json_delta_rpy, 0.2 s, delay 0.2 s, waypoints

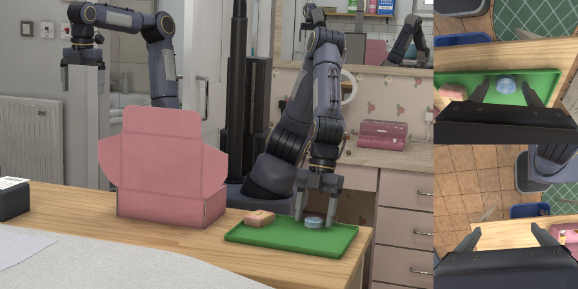R 275 -386 280, 0 0 -100, 0 100 0, 110. L 438 371 25, 26 -4 -97, 17 99 0, 72. Base. Camera 2134 716 567, -92 -33 -21, -34 94 3

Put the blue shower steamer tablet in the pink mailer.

{"right": {"position": {"x": 0.2, "y": -0.3, "z": -0.1}}, "left": {"position": {"x": 0.1, "y": 0.0, "z": 0.1}, "rotation": {"roll": 0.1, "pitch": 0.0, "yaw": 0.2}, "grip": 0.37}, "base": {"forward": -0.1, "left": 0.2, "turn_left": 0.0}}
